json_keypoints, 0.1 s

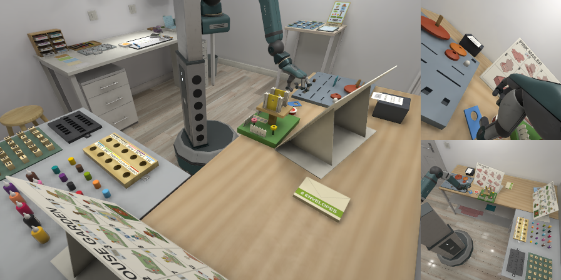R 265 -615 862, 4 -23 -97, 32 -92 23, 35, tips 15 12 111, 15 81 112, 6 43 74. Base. Camera -473 -1398 1357, 26 74 -62, 94 -35 -2
{"arm": {"points": [260.2, -587.8, 978.8, 256.6, -589.8, 855.8, 274.3, -640.2, 868.3], "thumb": [15.2, 12.5, 110.8], "index": [15.1, 81.3, 111.9], "middle": [5.6, 43.3, 74.4]}, "base": [0.0, 0.0, 0.000]}

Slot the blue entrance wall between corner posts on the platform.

{"arm": {"points": [252.1, -595.6, 977.9, 262.1, -591.3, 855.3, 272.5, -643.6, 866.4], "thumb": [15.3, 12.1, 111.6], "index": [15.1, 81.3, 111.2], "middle": [5.6, 43.3, 74.6]}, "base": [0.1, 0.0, -0.001]}
